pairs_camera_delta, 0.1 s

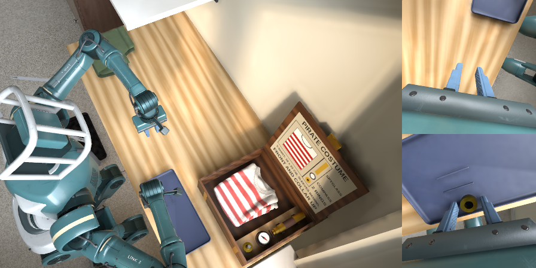R -169 272 1263, -6 44 90, 40 83 -38, 46. L -182 -10 1243, -4 44 90, -88 41 -24, 28. Base. Camera 1284, 5 -44 -90

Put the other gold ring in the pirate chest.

R: position x=+0 y=+1 z=+3 rotation rx=+0.1 ry=+0.0 rz=+0.0
